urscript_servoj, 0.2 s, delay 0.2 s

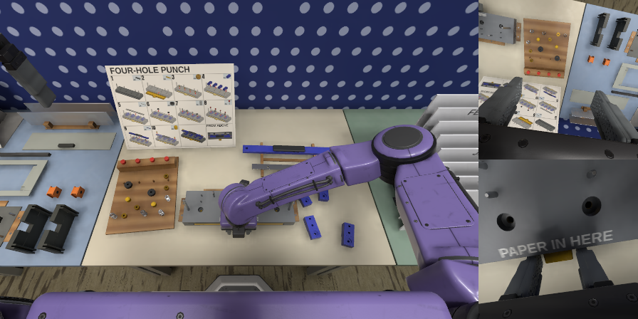R joints 81 16 63 112 -88 -78 -56, 314 1 21, 0 0 -100, 0 -100 0, 46. L joints 170 -16 -35 103 48 -94 -10, 414 377 456, 0 0 -100, 0 100 0, 94. Torso joints 814. Base. Head 0 57. Camera 120 0 717, 54 0 -84, 0 -100 0
servoj([1.4158, 0.2783, 1.0967, 1.9485, -1.5373, -1.3686, -0.9762]) # right
rq_move(130) # right
servoj([2.9645, -0.2870, -0.6105, 1.7995, 0.8343, -1.6388, -0.1671]) # left
rq_move(0) # left
set_torso([0.814])
set_base([0.000, 0.000, 0.0000])
set_head([-0.0017, 0.9987])

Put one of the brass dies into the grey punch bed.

servoj([1.4373, 0.2825, 1.1041, 1.9669, -1.5132, -1.3782, -0.9699]) # right
